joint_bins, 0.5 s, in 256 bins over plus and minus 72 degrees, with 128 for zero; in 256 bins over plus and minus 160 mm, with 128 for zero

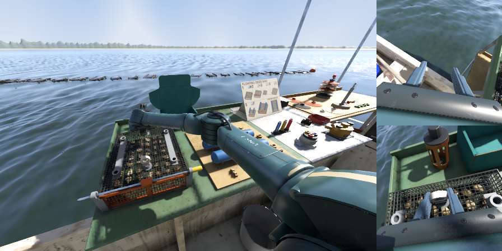R joints 84 10 -91 54 -136 61 68, 736 -95 109, 72 -13 -68, -18 -98 0, 35. L joints 71 81 -64 119 -128 69 57, 514 404 197, 72 18 -67, 24 -97 0, 56. Torso joints 396. Base. Head -27 32. Camera 110 -41 486, 76 -39 -52, -46 -89 0

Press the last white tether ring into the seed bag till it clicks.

127 128 128 127 127 126 129 104 128 128 128 128 128 128 128 129 128 128 128 128 128 128
